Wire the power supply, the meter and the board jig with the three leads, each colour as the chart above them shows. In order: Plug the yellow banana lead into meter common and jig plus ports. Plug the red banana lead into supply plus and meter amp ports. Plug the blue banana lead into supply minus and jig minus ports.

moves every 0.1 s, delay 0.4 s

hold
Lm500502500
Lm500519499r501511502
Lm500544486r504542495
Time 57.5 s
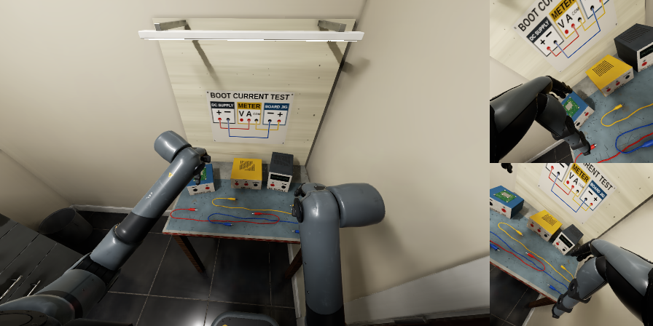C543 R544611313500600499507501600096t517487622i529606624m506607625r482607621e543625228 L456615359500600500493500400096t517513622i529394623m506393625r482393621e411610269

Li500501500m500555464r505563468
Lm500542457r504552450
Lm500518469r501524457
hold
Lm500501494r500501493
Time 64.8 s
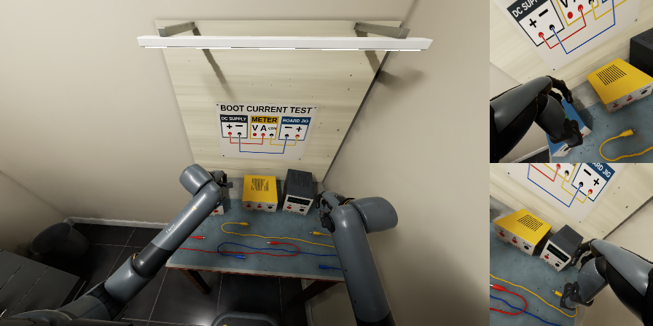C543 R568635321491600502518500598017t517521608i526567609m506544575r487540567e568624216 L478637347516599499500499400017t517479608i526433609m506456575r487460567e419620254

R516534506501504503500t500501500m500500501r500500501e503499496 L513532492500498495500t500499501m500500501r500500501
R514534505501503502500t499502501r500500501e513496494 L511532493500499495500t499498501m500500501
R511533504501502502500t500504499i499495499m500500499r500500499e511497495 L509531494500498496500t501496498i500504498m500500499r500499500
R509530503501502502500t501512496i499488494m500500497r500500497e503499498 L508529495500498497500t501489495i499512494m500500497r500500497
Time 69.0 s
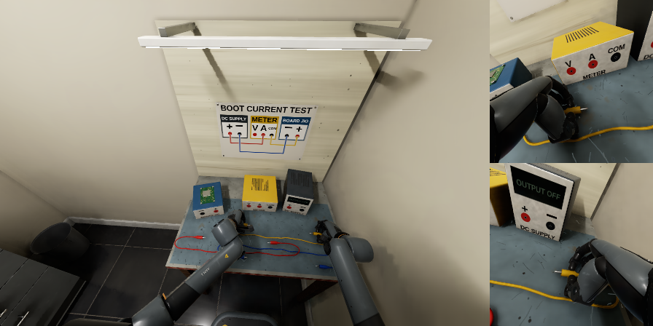C543 R581687325470595511539501592000t517534606i525556608m506544571r487540563e569623212 L497686337532595502512498401000t517467606i525445608m506456570r487459562e432625240

R500478499m500500497r500501498 L500478499t502496498i500504498m500500497
R500486500m500500497r500501498 L500486500
Ri500496498m500501498 Lm500499498r500499499
R500500501
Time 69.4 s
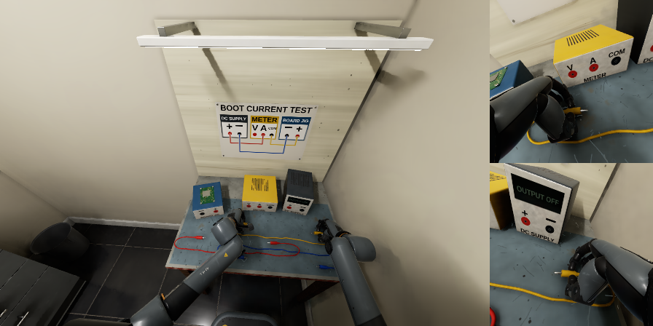C543 R581682325470595511539501592000t517534607i525556609m506544567r487540559e569623210 L496682337532595502512498401000t516466607i525445609m506456567r487459559e431625239

Rm500501499r500502499 L499500500
R498499500499501501500 L498499499500498500500
R490493500498505502500e496501500 L492495497497489497500
R481487501497510503500e492502500 L485491494494480494500e501501490
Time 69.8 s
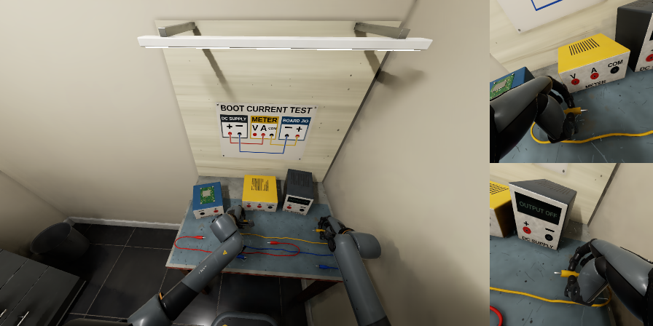C543 R581677325470595511539501592000t517533607i525555608m506544564r487541557e570623210 L496677337532595502512498401000t517467607i525445609m506455564r487458556e431625239

R473485502495517505500e487503502 L483490493492476492500e499500491
R468486502493521507500t502506498i500495497e485504506 L484493493491475492500t502494498i500505497e500500494
R469488502493523508500t502507498i499494497e486504509 L485495494491474492500t502493497i499506496e501500497
R472491502493524508500t502508497i499493496e490503511 L486497494491474492500t502492496i499507495e498500500
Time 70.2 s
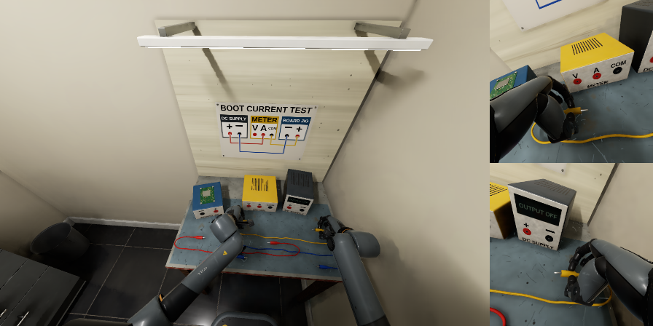C543 R578675325469594511544504590001t517533607i525555608m506545563r486543556e568623210 L494675336534594503523494403000t517467607i525445609m506455563r486458556e432625236

R474494502492524508500t502509496i499492495e493503514 L488498494491474492500t502491496i499508495e502500499
R475496502492524508500t502510495i499491494e495503516 L489498494491475492500t503490496i499509495e502500500
R475498502493524508500t503511495i499490494e496503517 L489499494491475492500t503489495e499500503
R476499501493524508500t503512495i499489494e497502518 L488500495491474493500t503488495i499511494e499500504
